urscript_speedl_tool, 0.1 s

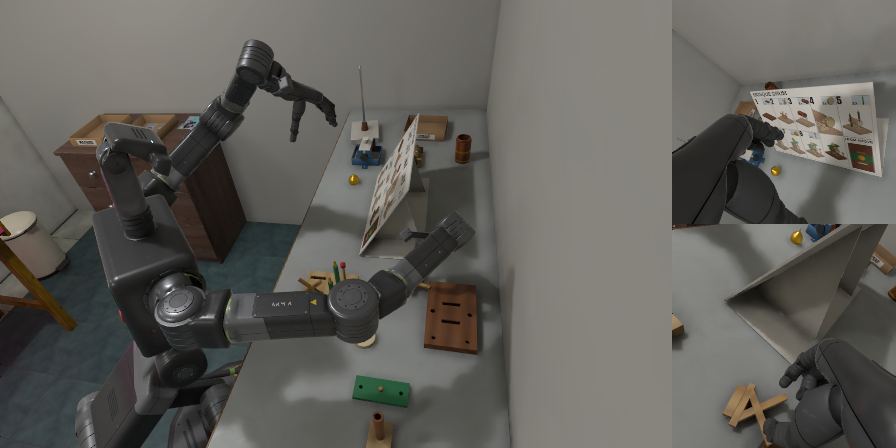R 130 847 766, -18 98 -11, -8 9 99, 23, tips 15 21 125, 15 73 126, 6 44 74, -10 40 66, -22 39 59. L -116 503 946, -1 100 0, -85 0 -53, 96, tips 15 12 123, 21 -106 124, 4 -106 125, -13 -107 122, -28 -104 102. Base. Camera 925, -8 66 75, 99 12 0

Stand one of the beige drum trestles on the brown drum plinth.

speedl(in_tool([-0.003, 0.003, 0.044, 0.00, 0.00, 0.00]), a=5) # right
rq_move(195) # right
set_thumb([0.000, 0.000, 0.000]) # right
set_index([0.000, 0.000, 0.000]) # right
set_middle([0.000, 0.000, 0.000]) # right
set_ring([0.000, 0.000, 0.000]) # right
set_little([0.000, 0.000, 0.000]) # right
speedl(in_tool([0.000, 0.000, 0.000, 0.00, 0.00, 0.00]), a=5) # left
rq_move(0) # left
set_thumb([0.000, 0.000, 0.000]) # left
set_index([0.000, 0.000, 0.000]) # left
set_middle([0.000, 0.000, 0.000]) # left
set_ring([0.000, 0.000, 0.000]) # left
set_little([0.000, 0.000, 0.000]) # left
set_base([0.000, 0.000, 0.00])
